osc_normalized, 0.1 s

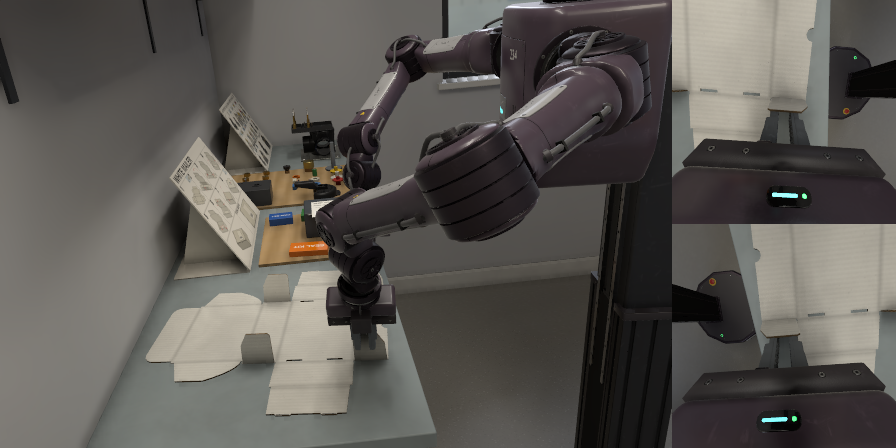R 402 -140 918, 1 32 -95, 100 0 1, 14. L 402 136 919, 0 -31 -95, -100 0 -1, 14. Base. Camera 357 945 1476, 9 -92 -38, -99 -6 -8

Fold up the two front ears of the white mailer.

[0.002, 0.065, -0.016, 0.026, 0.009, -0.003, 0.74, -0.003, -0.057, -0.014, -0.023, 0.011, 0.004, 0.74, 0.000, 0.000, 0.000]
